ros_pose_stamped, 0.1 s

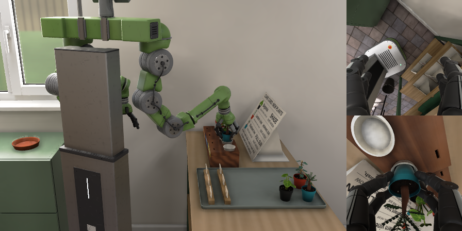R 456 -405 129, 34 -3 -94, 9 100 0, 36, tips 19 -26 146, 18 26 146, -18 28 147, -18 -27 146. L 340 150 117, 0 0 -100, 87 -49 0, 126, tips 18 74 147, 18 -74 147, -18 -74 147, -18 74 147. Base. Camera -1218 -906 797, 86 41 -31, 43 -90 -1
right_pose: {position: {x: 0.4562, y: -0.4053, z: 0.1294}, orientation: {x: 0.042, y: 0.984, z: -0.007, w: 0.174}}
right_gripper: {position: 0.0358}
right_thumb: {thumb_x: 0.0187, thumb_y: -0.0257, thumb_z: 0.1463}
right_index: {index_x: 0.0184, index_y: 0.0262, index_z: 0.1462}
right_middle: {middle_x: -0.0184, middle_y: 0.0283, middle_z: 0.1466}
right_ring: {ring_x: -0.0184, ring_y: -0.0273, ring_z: 0.1463}
left_pose: {position: {x: 0.3400, y: 0.1497, z: 0.1171}, orientation: {x: 0.863, y: 0.505, z: 0.000, w: 0.001}}
left_gripper: {position: 0.1261}
left_thumb: {thumb_x: 0.0184, thumb_y: 0.0740, thumb_z: 0.1466}
left_index: {index_x: 0.0184, index_y: -0.0740, index_z: 0.1466}
left_middle: {middle_x: -0.0184, middle_y: -0.0741, middle_z: 0.1465}
left_ring: {ring_x: -0.0184, ring_y: 0.0741, ring_z: 0.1465}
base: {forward: 0.0000, left: 0.0000, turn_left: 0.000}

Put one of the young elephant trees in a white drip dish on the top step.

right_pose: {position: {x: 0.4561, y: -0.4052, z: 0.1268}, orientation: {x: 0.043, y: 0.984, z: -0.007, w: 0.174}}
right_gripper: {position: 0.0374}
right_thumb: {thumb_x: 0.0186, thumb_y: -0.0264, thumb_z: 0.1464}
right_index: {index_x: 0.0184, index_y: 0.0269, index_z: 0.1462}
right_middle: {middle_x: -0.0184, middle_y: 0.0288, middle_z: 0.1465}
right_ring: {ring_x: -0.0184, ring_y: -0.0280, ring_z: 0.1462}
left_pose: {position: {x: 0.3399, y: 0.1495, z: 0.1172}, orientation: {x: 0.863, y: 0.505, z: 0.000, w: 0.001}}
base: {forward: -0.0002, left: 0.0000, turn_left: 0.000}
